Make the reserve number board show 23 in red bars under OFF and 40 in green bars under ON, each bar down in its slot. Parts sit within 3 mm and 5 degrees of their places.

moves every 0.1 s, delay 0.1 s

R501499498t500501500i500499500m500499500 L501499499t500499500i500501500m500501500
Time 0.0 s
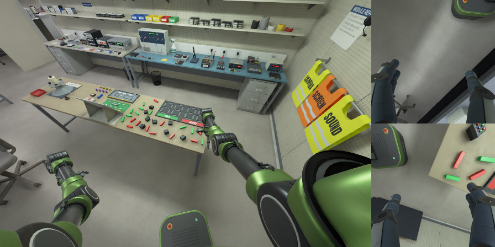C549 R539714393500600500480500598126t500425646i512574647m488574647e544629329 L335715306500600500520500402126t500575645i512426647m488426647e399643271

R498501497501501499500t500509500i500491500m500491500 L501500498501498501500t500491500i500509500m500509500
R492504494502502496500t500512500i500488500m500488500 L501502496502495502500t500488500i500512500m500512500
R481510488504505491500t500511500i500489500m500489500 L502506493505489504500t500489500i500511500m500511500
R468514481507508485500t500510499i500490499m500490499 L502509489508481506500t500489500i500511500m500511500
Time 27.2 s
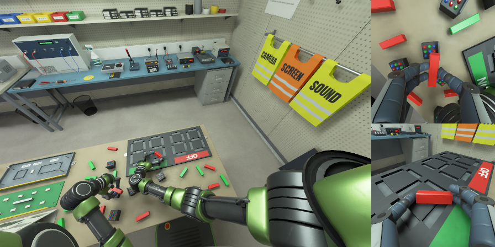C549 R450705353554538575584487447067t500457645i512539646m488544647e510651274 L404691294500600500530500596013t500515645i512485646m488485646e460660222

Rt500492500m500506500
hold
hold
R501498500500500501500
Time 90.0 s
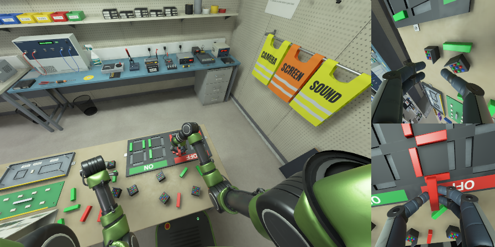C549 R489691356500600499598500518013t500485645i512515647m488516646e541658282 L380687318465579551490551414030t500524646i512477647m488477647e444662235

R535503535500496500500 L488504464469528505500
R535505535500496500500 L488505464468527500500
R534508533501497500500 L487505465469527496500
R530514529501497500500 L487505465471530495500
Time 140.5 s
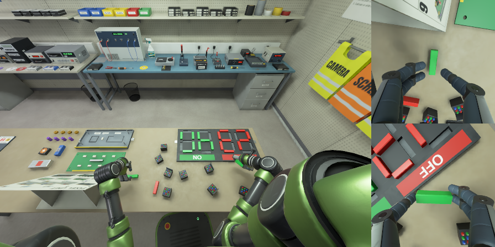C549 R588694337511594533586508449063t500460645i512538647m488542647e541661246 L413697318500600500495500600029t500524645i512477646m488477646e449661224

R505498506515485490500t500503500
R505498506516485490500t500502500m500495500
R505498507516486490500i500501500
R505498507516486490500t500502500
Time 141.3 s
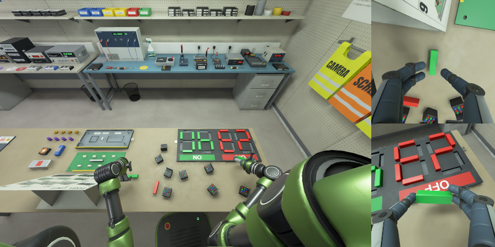C549 R591692342513574566598500481064t500459646i512538647m488542647e536660246 L413697318500600500495500600029t500524645i512477646m488477646e449661225

R505499507518489490500
R506500507518489489500m500494500
R506501507518490489500m500495500
R506503508519490490500t500503500
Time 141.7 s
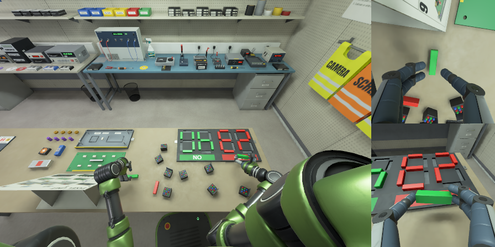C549 R593692345510557582599491494063t500459646i512537647m488542647e536660247 L413697318500600500495500600029t500524645i512477646m488477646e449661225

R506509508518490492500i500501500
R505521506512493497500m500495500
R503531503504496502500
R502532501499498506500
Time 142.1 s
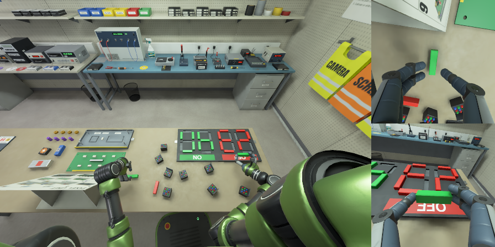C549 R595694349504535593598480504064t500459646i512538647m488542647e539661250 L413697318500600500495500600029t500524645i512477646m488477646e449661225

R501526500497499506500i500499500
R500517499497500504500t500504499m500494499
R500511499498500502500t500503500m500495500
Rt500501500i500501500m500498500
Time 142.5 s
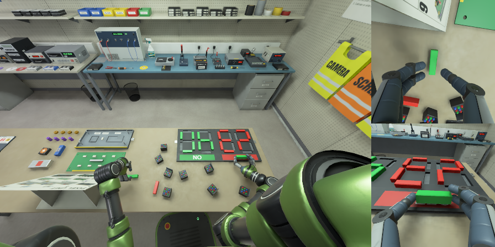C549 R595704349500537593599486506064t500459646i512537647m488542647e542662252 L413697318500600500495500600029t500524645i512477646m488477646e449661224

Rt500499500m500501500
Rt500498500i500503500m500502500
Rt500496500i500504500m500504500
Rt500495500i500505500m500505500
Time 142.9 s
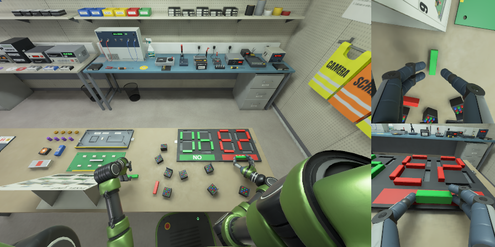C549 R595706349500538593599487506065t500458646i512538647m488543647e543662253 L413697318500600500495500600029t500524645i512477646m488477646e449661225

Rt500491500i500512500m500509500
Ri500510500m500505500
hold
hold
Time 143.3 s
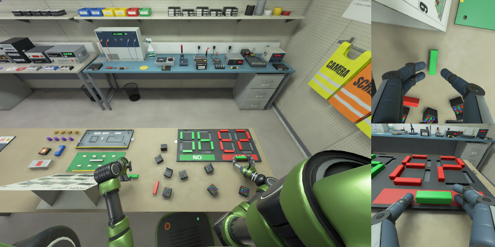C549 R595706349500538593599487506082t500450646i512548647m488551647e543662253 L413697318500600500495500600029t500524645i512477646m488477646e449661224

R500497499
R500488499502500497500
R499477499502501495500
R499473500497503496500
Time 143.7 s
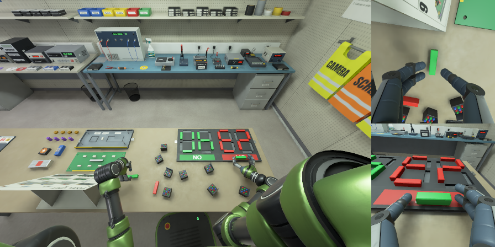C549 R595704349500537593599486506085t500448646i512550647m488551647e542662253 L413697318500600500495500600029t500524645i512477646m488477646e449661224

R499475500489507499500
R499480501484510503500
R499486501481512505500t500503500i500496500m500497500
R499489501482513506500t500511500i500488500m500489500
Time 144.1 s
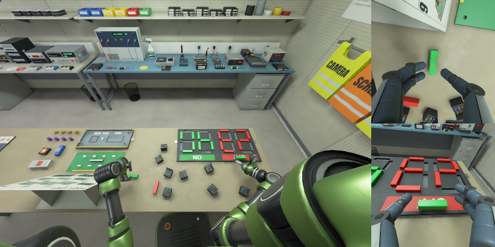C549 R595697349507546589599484501085t500448646i512550647m488551647e539661250 L413697318500600500495500600029t500524645i512477646m488477646e449661225

R500491501482514506500
R500492501483515506500t500511500i500488500m500489500
R499492501484515507500t500512500i500488500m500488500
R499492501485516508500t500512500i500488500m500488500
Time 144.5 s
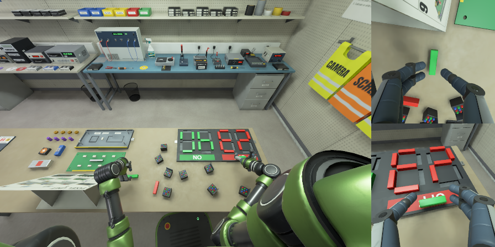C549 R595694350517567573598490486061t500460646i512538647m488539647e540661248 L413697318500600500495500600029t500524645i512477646m488477646e449661225

R499493501486517508500t500512500i500488500m500488500
R500493501487518508500t500502499i500498499m500498499
R500494501488519508500t500506498i500495499m500495499
R499494501489519508500t500502500i500499500m500498500
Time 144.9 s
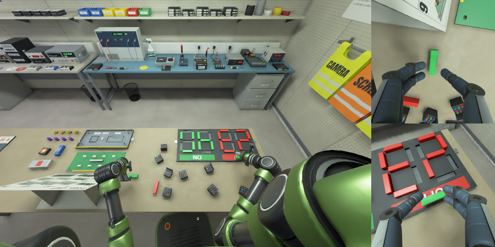C549 R595692350524579556594495467040t500471646i512527646m488529647e543661248 L413697318500600500495500600029t500524645i512477646m488477646e449661224

R499494501490520509500t500506499i500496499m500495499
R500494501491520509500t500508498i500494499m500493499
R500494501492521509500t500500501i500500501m500499500
R500495501492521509500t500503500i500498500m500497500
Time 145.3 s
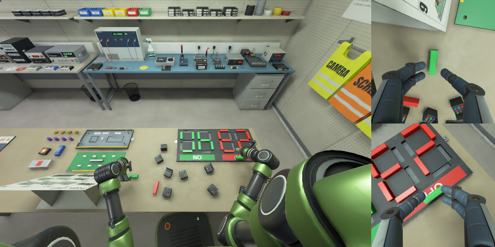C549 R595690350526588540584499446028t500478644i512523645m488523646e546662250 L413697318500600500495500600029t500524645i512477646m488477646e449661224

R500495501493521509500t500498502i500500501m500500501
R500495501494521509500t500503500i500497500m500498500
R500494501495521509500t500498500i500500501m500500501
R500495500496521509500
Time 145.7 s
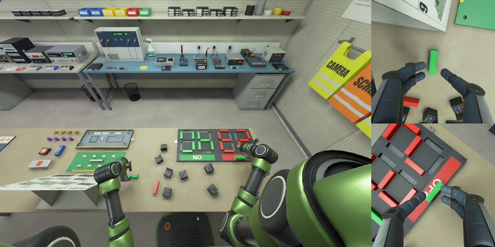C549 R595689350525593527570501429028t500477645i512523646m488523646e548662253 L413697318500600500495500600029t500524645i512477646m488477646e449661224

R501495500497522509500t500498500i500501500m500501500
R501495500497522509500
R501495501497522509500
R500496500498521510500
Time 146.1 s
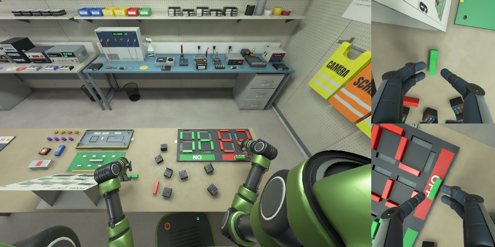C549 R595687351520597515547504412030t500476645i512523647m488523647e550662256 L413697318500600500495500600029t500524645i512477646m488477646e449661224

R500497500499521510500
R501497500499522510500
R501498500499521509500
R501498500499515506500
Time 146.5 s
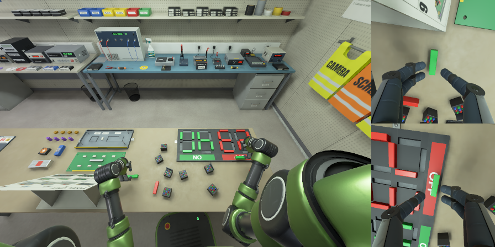C549 R595686351511599509522507403030t500476645i512523647m488523646e552662258 L413697318500600500495500600029t500524645i512477646m488477646e449661224

R500499499
hold
hold
hold
R500504499499506503500
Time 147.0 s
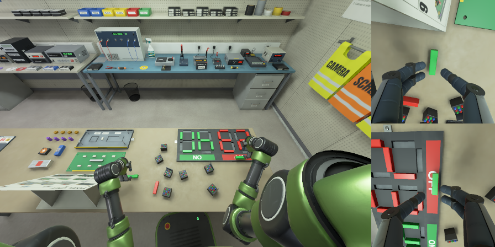C549 R595686351508599508512506401030t500476645i512523647m488523646e552662259 L413697318500600500495500600029t500524645i512477646m488477646e449661224

R500508500498512507500
R501515500496511508500
R501518500494507506500
R501517499
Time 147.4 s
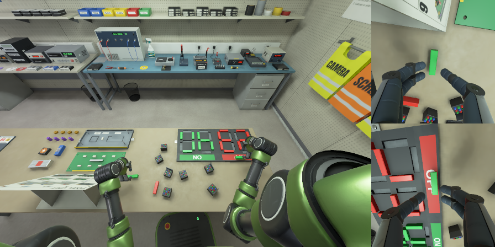C549 R595690351502600504502504400030t500476645i512523647m488523646e553662260 L413697318500600500495500600029t500524645i512477646m488477646e449661224

R500512499
hold
hold
hold
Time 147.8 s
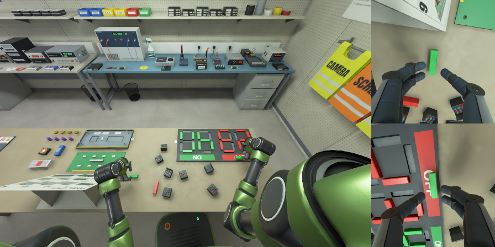C549 R595694351500600500500500400030t500476645i512523647m488523646e553662261 L413697318500600500495500600029t500524645i512477646m488477646e449661224

R500514498500499501500
R501527498t500502500i500498500m500498500
R501532497t500503499i500497499
R501526498t500502500i500497500m500497500
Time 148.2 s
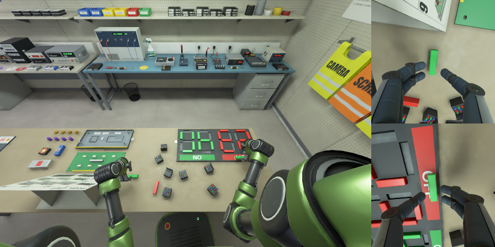C549 R595698351500600500501500400030t500476645i512523647m488523646e553662261 L413697318500600500495500600029t500524645i512477646m488477646e449661224

R500516499500500500500t500504500i500495500m500495500
R500509499t500503501
Rt500504500i500496500m500495500
R500500499t500504500i500495500m500495500
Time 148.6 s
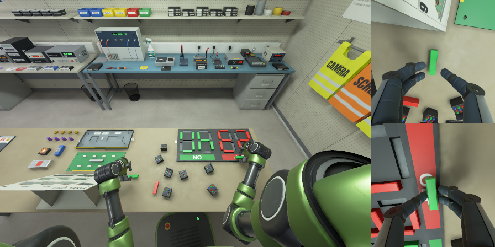C549 R595705350499600500501500400020t500480645i512518646m488518646e552662260 L413697318500600500495500600029t500524645i512477646m488477646e449661224

R500494499t500505500m500495500
R500488499500499500500t500502500i500495500m500495500
R498481501500495500500t500502499i500498499m500498499
R496477502500488500500t500506497i500495498m500495498
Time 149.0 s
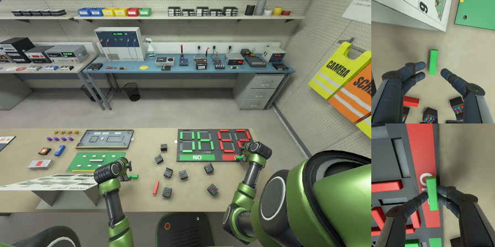C549 R595703350499600500502500400015t500482646i512515647m488515647e552662260 L413697318500600500495500600029t500524645i512477646m488477646e449661224

R491477505500476500500t500511495i500493496m500493496
R487479508501466500500t500512496i500492497m500492497
R482483510502458500500t500511496m500491497
R480485512503455500500i500491497
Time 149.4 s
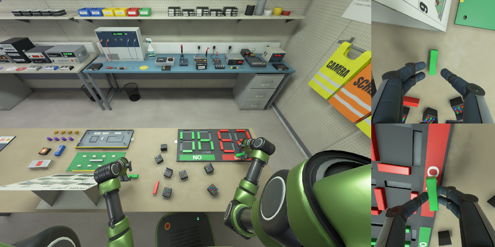C549 R592696353500600500530500405013t500484645i512514646m488514646e554662263 L413697318500600500495500600029t500524645i512477646m488477646e449661224

R478488512505454499500
R478489513507455498500
R477490513509455496500
R477490513510455495500
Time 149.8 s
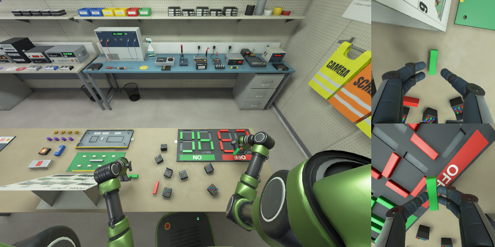C549 R585692357500600506575504434013t500484645i512514646m488514647e557661269 L413697318500600500495500600029t500524645i512477646m488477646e449661224

R476491513512456493500
R476491513513457492500
R476492512514458489500
R476493512515458487500
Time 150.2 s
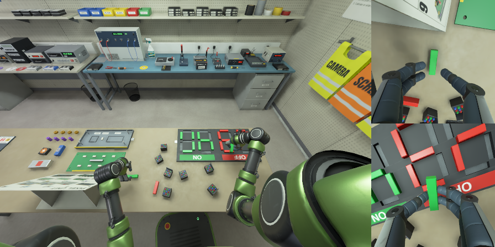C549 R577689362502598521598502481013t500484645i512514646m488514647e558661272 L413697318500600500495500600029t500524645i512477646m488477646e449661224

R476494512517460484500
R477495512518462482500
R477495512519464480500
R477495512518464478500
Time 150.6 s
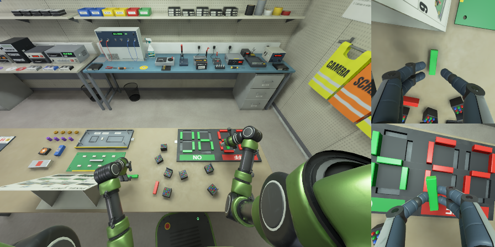C549 R569687367506591542595482526013t500484645i512514646m488514647e556661271 L413697318500600500495500600029t500524645i512477646m488477646e449661224

R476495512516464476500
R476496513513463475500
R477497513511463474500
R477498513509463474500
